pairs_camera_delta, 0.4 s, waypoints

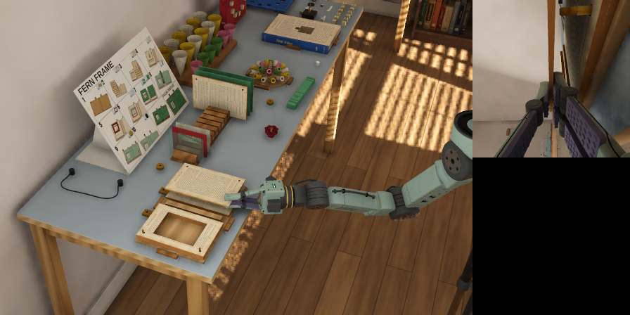R -17 116 1712, -99 4 -11, -4 81 59, 3. Base. Camera 1220, 1 -77 -63

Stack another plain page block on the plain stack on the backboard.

position x=+0 y=+5 z=+4 rotation rx=-0.3 ry=+0.1 rz=+0.3 grip=-3 | base forward=+0 left=+0 turn_left=+0.0
